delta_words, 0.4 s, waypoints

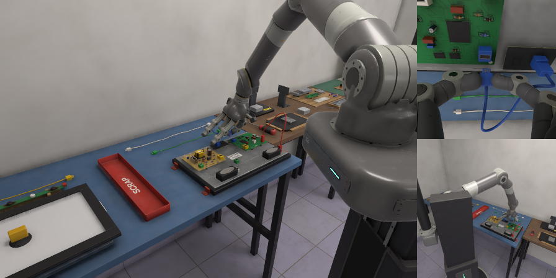R 109 580 1161, -20 97 16, -77 -5 -64, 11, tips 0 -18 157, 30 126 155, 0 16 159, -30 126 156. Base. Camera 1447, 1 46 89, 100 -3 0

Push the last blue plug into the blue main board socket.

R right 4 down 12 near 4 tipaway 0 close 11t500519487i500500500m500469478r500500500 B500500500
